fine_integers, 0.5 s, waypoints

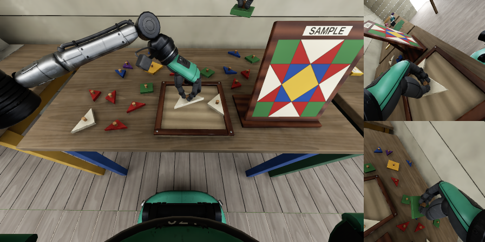R 650 -182 302, 0 -1 -100, 87 50 -1, 4, tips 15 36 124, 24 54 125, 6 58 125, -10 42 57, -22 41 53. L 487 -18 90, 1 0 -100, 16 99 0, 4, tips 15 -37 125, 24 -55 126, 7 -57 126, -10 -42 57, -22 -41 53. Base. Head 0 44. Camera 171 0 404, 55 0 -83, 0 -100 0
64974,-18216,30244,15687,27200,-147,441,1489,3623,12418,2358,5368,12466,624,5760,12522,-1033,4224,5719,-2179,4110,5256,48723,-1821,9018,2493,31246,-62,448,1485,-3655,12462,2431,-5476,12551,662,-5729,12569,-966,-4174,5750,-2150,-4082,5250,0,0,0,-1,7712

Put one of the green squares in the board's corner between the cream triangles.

64943,-18192,30214,15673,27189,-51,0,1417,4307,12222,2323,5228,12410,606,5301,12334,-962,4092,5827,-2121,4031,5333,40923,-4420,7818,8986,30104,-62,0,1445,-4415,12250,2330,-5188,12432,617,-5273,12417,-972,-4188,5722,-2120,-4084,5252,-51,58,2,-2,7708
